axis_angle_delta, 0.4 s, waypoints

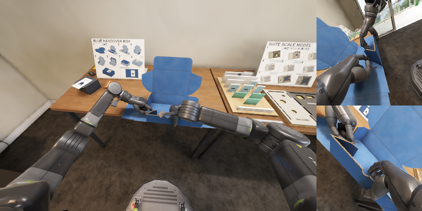R 470 -56 818, -3 0 -100, 98 19 -3, 53, tips 15 15 124, 21 86 125, 4 78 125, -12 74 122, -28 75 109. L 506 120 808, -18 -25 -95, -16 96 -22, 0, tips 33 -78 95, 28 -110 121, 6 -40 64, -10 -37 59, -22 -37 55. Base. Head 4 43. Camera 118 6 1326, 67 5 -74, 6 -100 0

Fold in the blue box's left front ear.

right position: -0.5 -0.3 -1.2; rotation: -0.41 0.91 0.05 2.6; gripper: 5.0; thumb: 0.0 -0.1 0.0; index: 0.0 -0.9 0.0; middle: 0.0 0.1 0.0; ring: 0.0 0.0 0.0; little: 0.0 0.0 0.0
left position: -1.6 -1.8 1.8; rotation: 0.66 0.49 -0.56 12.3; thumb: 0.1 0.0 0.0; index: 0.1 -0.1 -0.1; middle: 0.0 0.0 0.0; ring: 0.0 0.0 0.0; little: 0.0 0.0 0.0
base: 0.0 0.0 0.0
